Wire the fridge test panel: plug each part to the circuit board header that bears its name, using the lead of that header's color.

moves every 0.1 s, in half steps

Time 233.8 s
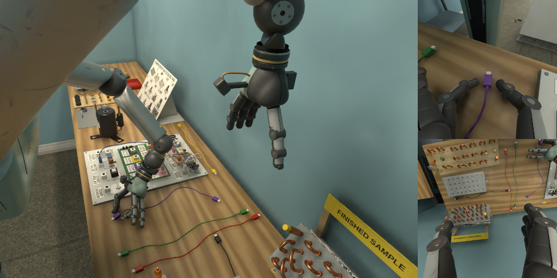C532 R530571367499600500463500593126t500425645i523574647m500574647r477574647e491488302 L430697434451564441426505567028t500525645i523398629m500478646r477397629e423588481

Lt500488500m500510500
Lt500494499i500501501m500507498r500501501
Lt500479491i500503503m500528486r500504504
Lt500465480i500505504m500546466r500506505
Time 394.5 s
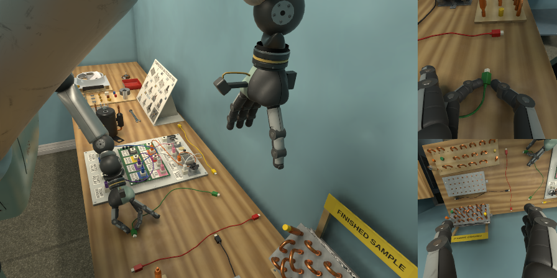C532 R530571367499600500463500593126t500425645i523574647m500574647r477574647e491488302 L444697417538569438410510457013t500515644i523406637m500484646r477407636e374590489

L496506499497502511500m500503500
L494506497497502506500
Lm500505499
L499500496r500501501
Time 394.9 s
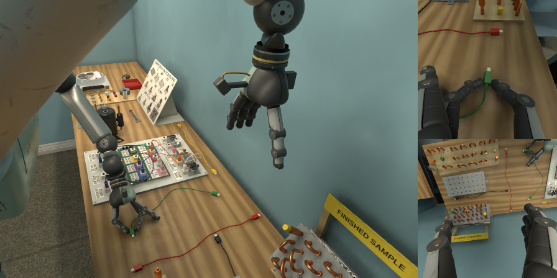C532 R530571367499600500463500593126t500425645i523574647m500574647r477574647e491488302 L444698417535569437410506457011t500515644i523406637m500485647r477406636e375590489

Lm500504499
hold
hold
Lt500503500m500501498
Lt500509501i500496497m500495499r500497498
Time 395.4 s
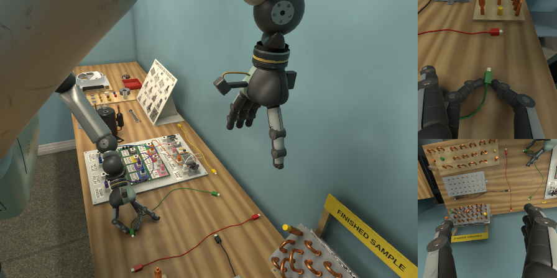C532 R530571367499600500463500593126t500425645i523574647m500574647r477574647e491488302 L444698417535569437410506457011t500515644i523406637m500486647r477406636e375590489

Lt500513501i500494495m500491499r500494495
Lt500513501m500490500r500493494
Lt500512501i500496496m500494501
Lt500510501i500496496
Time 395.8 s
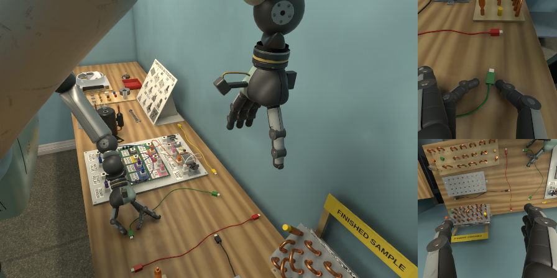C532 R530571367499600500463500593126t500425645i523574647m500574647r477574647e491488302 L444698417534569437410506457028t500524644i523403634m500478646r477403634e376590489

L497500497
Li500495495
L497494497
L497484497t500503501
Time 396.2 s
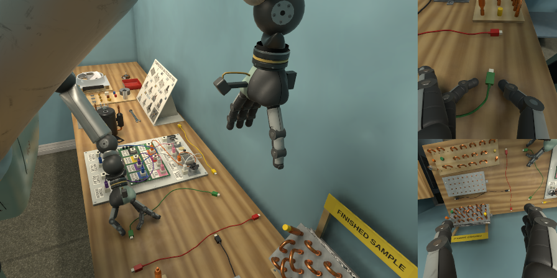C532 R530571367499600500463500593126t500425645i523574647m500574647r477574647e491488302 L444697417534569437410506457036t500531645i523403634m500476647r477402633e375590489

L500470497501500499500t500498500
L500462500t500495500
L499468499t500494500
L499484496
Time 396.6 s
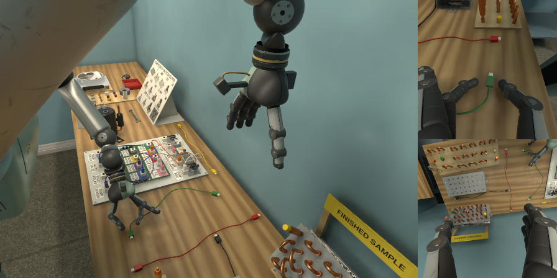C532 R530571367499600500463500593126t500425645i523574647m500574647r477574647e491488302 L444691417535570437410506457035t500529645i523403634m500476647r477402633e373586491

hold
L499498499
hold
L499506496497502497500
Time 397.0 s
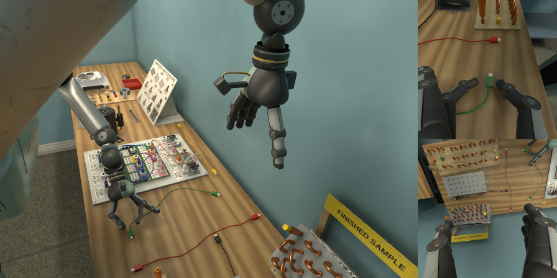C532 R530571367499600500463500593126t500425645i523574647m500574647r477574647e491488302 L444690417535570437410506457032t500526645i523403634m500476647r477402633e373586491

L498518493491506492500
L497524492490506490500
L499526496494504494500
L500524497e515514496
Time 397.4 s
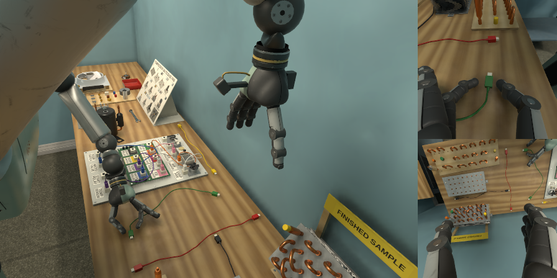C532 R530571367499600500463500593126t500425645i523574647m500574647r477574647e491488302 L444696416535564432409509461031t500525645i523403634m500476647r477402633e375590489

L499518496
L500510497501500499500
hold
hold
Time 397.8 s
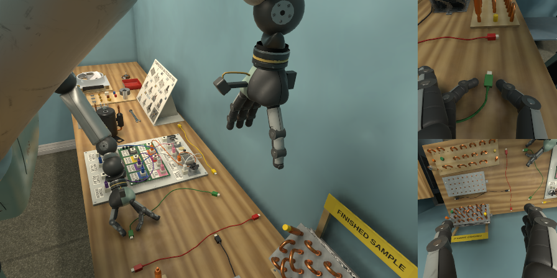C532 R530571367499600500463500593126t500425645i523574647m500574647r477574647e491488302 L444698415536564432408509461031t500525645i523403634m500476647r477402633e376591489

L499504499500500500500
hold
Lt500501500
L500502500501500501500t500497500m500503500r500495496
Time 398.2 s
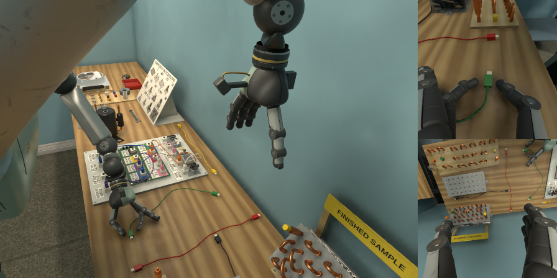C532 R530571367499600500463500593126t500425645i523574647m500574647r477574647e491488302 L444698415535563431408508461031t500525645i523403634m500476647r477402633e376591489

L500504500500500506500t500493500m500507500
L500504500499500507500t500490500m500510500
Lt500496499m500506498
Lt500480492i500497498m500527487r500502501
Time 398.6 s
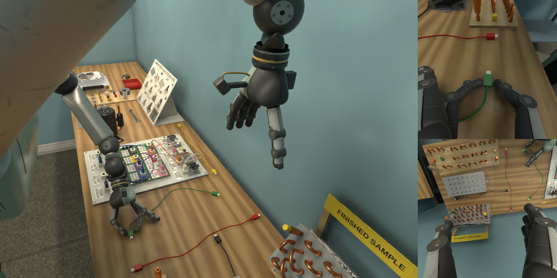C532 R530571367499600500463500593126t500425645i523574647m500574647r477574647e491488302 L443698415532564430408504461016t500519645i523402634m500485645r477398629e377592489

Lt500466480i500500499m500545467r500505504
Lt500458470i500503503m500551452r500506505
Li500506505m500550453r500506505
Lt500461472i500507505r500506505
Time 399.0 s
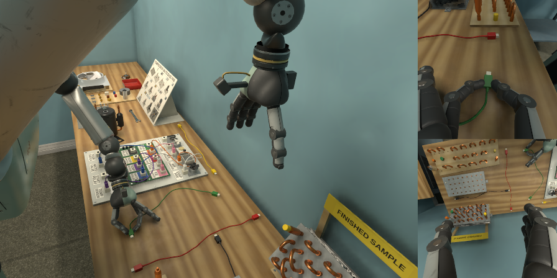C532 R530571367499600500463500593126t500425645i523574647m500574647r477574647e491488302 L444698416533564431408505461008t500515643i523405636m500489643r477401632e377592489

Li500507505r500506505
Li500506504r500506505
Li500506504r500506505
hold
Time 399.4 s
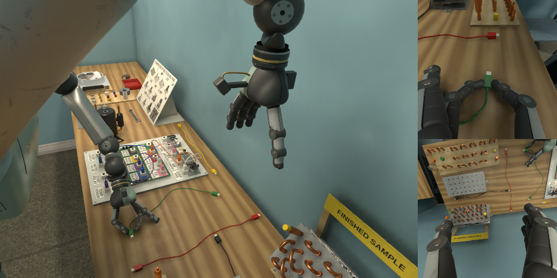C532 R530571367499600500463500593126t500425645i523574647m500574647r477574647e491488302 L444698416534564431408506461008t500515643i523413641m500489643r477403634e377592489

Lr500509506
hold
L497488497
L496468501
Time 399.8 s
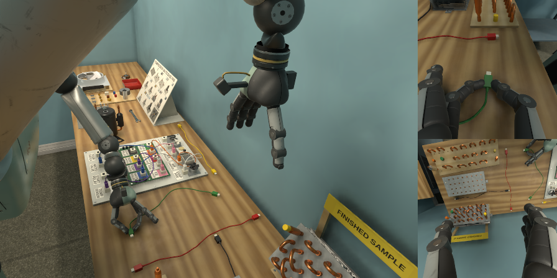C532 R530571367499600500463500593126t500425645i523574647m500574647r477574647e491488302 L444696416533564431408506461008t500515643i523415642m500489643r477409638e377591489

L500446514506502503500t500462473r500507504
L503428528517508505500t500465478i500501500m500547461r500507504
L505422547527516510500t500469482i500503501m500543468r500507504
L507426562534524511500t500474487i500504502m500537476r500507504
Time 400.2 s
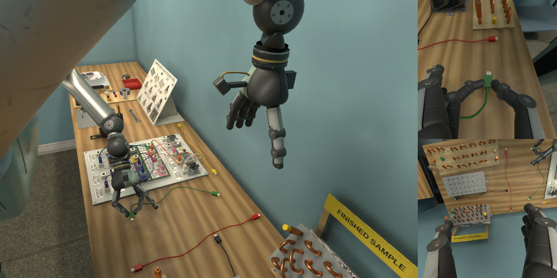C532 R530571367499600500463500593126t500425645i523574647m500574647r477574647e491488302 L444684422527573437406506467008t500515643i523417643m500489644r477416642e374580493

L508434575538530509500t500476488i500505502m500535478r500507503
L510442582543532508500t500471484m500540472
L510450588544532506500t500467480i500502501m500544465
L508456589544534504500t500464476i500502500m500548459
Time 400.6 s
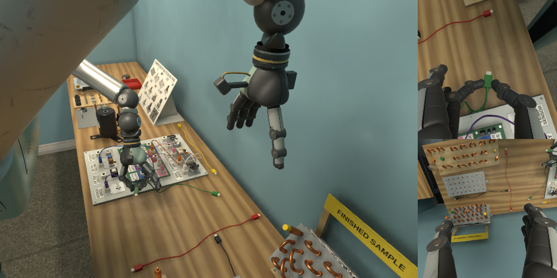C532 R530571367499600500463500593126t500425645i523574647m500574647r477574647e491488302 L447670443509591461400508494008t500515643i523421645m500489644r477423645e378571496

L508464589541534501500t500461472m500551452
L508468592541534498500i500501500
L508472595542534497500e520480505
L508476595542534494500t500462473
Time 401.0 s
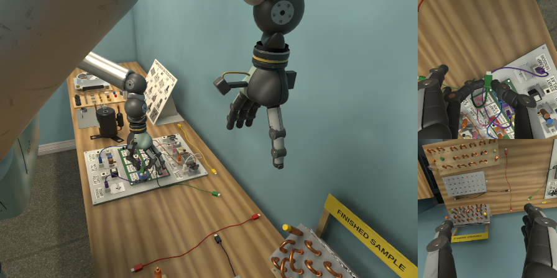C532 R530571367499600500463500593126t500425645i523574647m500574647r477574647e490488302 L448664464505599488403508521008t500515643i523423645m500489644r477423645e381567498

L510480596542534491500
L507484596539534488500
L507486596538534484500t500463475m500549456
L506490595537534482500t500467480i500504502m500545464r500503501
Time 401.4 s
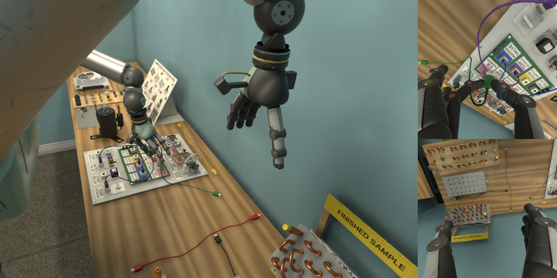C532 R530571367499600500463500593126t500425645i523574647m500574647r477574647e490488302 L450661483513599511411507544008t500515643i523423645m500489644r477423645e376563498

L507494596535534481500t500472485m500540472
L509498597532534478500t500470483i500502501m500543469r500501501
L507502596528534477500t500466479i500499499m500547462r500499500
L507506599527534476500t500463474i500497499m500550455
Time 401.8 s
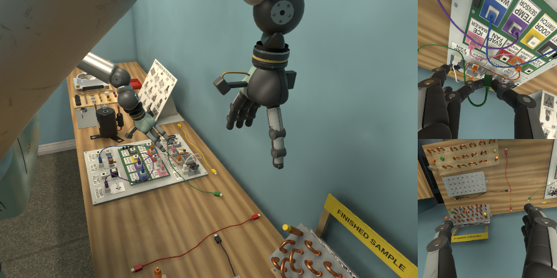C532 R530571367499600500463500593126t500425645i523574647m500574647r477574647e490488302 L453661508534589529428505569008t500515643i523425646m500489644r477424646e364557496

L507512602525536474500t500461473m500551452r500499499
L507516599522534474500
L506524600518534479500r500499499
L506534595511534486500
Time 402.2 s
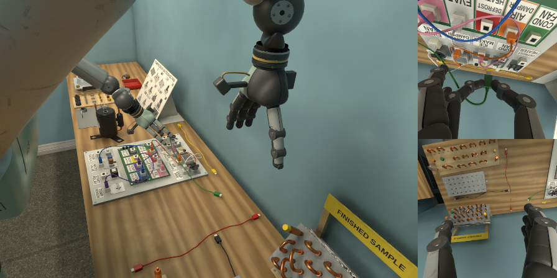C532 R530571367499600500463500593126t500425645i523574647m500574647r477574647e491488302 L454665528553579531446504584008t500515643i523423646m500489644r477424645e360556495

L507544579506528491500
L507550559501516496500
L503548537501508499500
L502536516t500463475m500550455
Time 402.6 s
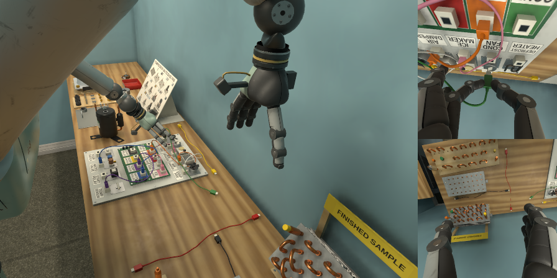C532 R530571368499600500463500593126t500425645i523574647m500574647r477574647e491488302 L456676542559577524459503591008t500515643i523423646m500489644r477423645e367564496

L499522501t500467479i500501500m500546462r500500501
L499512499t500471484i500503501m500542470r500504502
L499506499t500475487i500505502m500535478r500506503
Lt500480491m500528485r500505502
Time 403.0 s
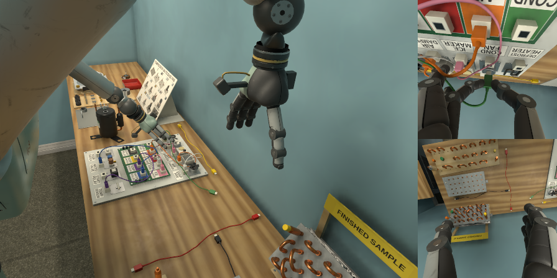C532 R530571367499600500463500593126t500425645i523574647m500574647r477574647e491488301 L456679543559577524459503591009t500515643i523426647m500488644r477427647e369567496

Lt500481492i500501500m500527486r500500499
Li500498499m500528485r500497499
hold
Lt500480491i500497499r500497499
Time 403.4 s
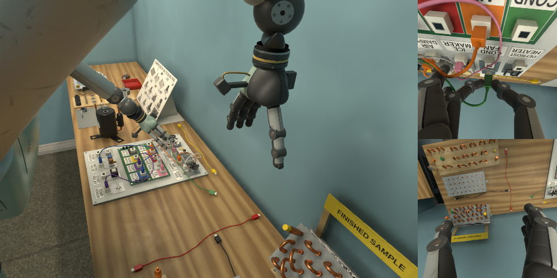C532 R530571367499600500463500593126t500425645i523574647m500574647r477574647e491488302 L456679543559577524459503591009t500515644i523425646m500488645r477424646e369567496

hold
hold
hold
hold
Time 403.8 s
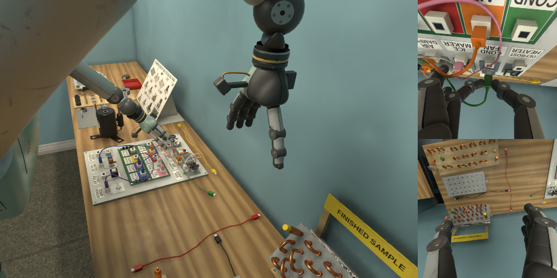C532 R530571367499600500463500593126t500425645i523574647m500574647r477574647e491488302 L456679543559577524459503591009t500515644i523424646m500488645r477424646e369567496

hold
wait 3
L510498504497500506500
L521498510495502511500e537504505
L528498511493502516500t500478489i500499499m500531482r500499499e545508505
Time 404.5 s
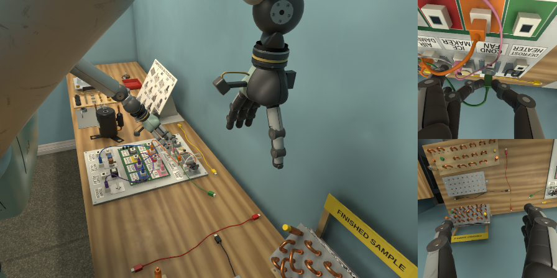C532 R530570367499600500463500593126t500425645i523574647m500574647r477574647e491488302 L459679545555580522459503591009t500515644i523424646m500488645r477424646e372568496

L527500512493500516500t500480491m500528485
L518512507495500511500
L507520501499500507500r500499500
L494518494
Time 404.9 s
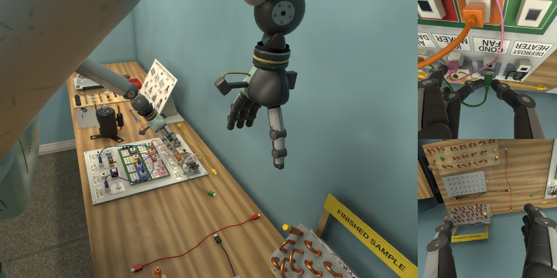C532 R530571367499600500463500593126t500425645i523574647m500574647r477574647e491488301 L462683546549585519459503591009t500515644i523423645m500488645r477422645e380571497

L486510492
L489502495500500500500
L494500494
L500500497
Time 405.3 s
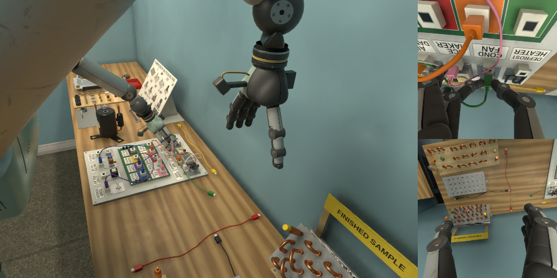C532 R530570367499600500463500593126t500425645i523574647m500574647r477574647e491488301 L460684545549585519459503591009t500515644i523423645m500488645r477422645e379571497

L500502497
L500504497
L497506497
L497506497501500496500
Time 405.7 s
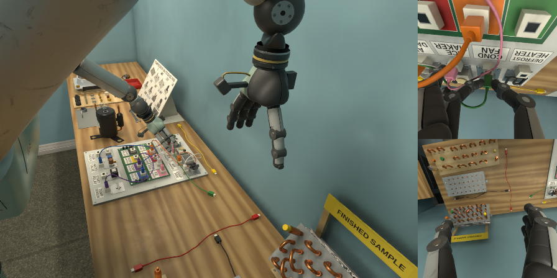C532 R530571367499600500463500593126t500425645i523574647m500574647r477574647e491488301 L460685546549585519459503591009t500515644i523423645m500488645r477422645e380572496

L496508496501500493500t500478489m500532482
L494512497501500490500t500474486m500537476
L494516497501500487500t500470482m500542470
L494514497501500490500t500467479m500546463
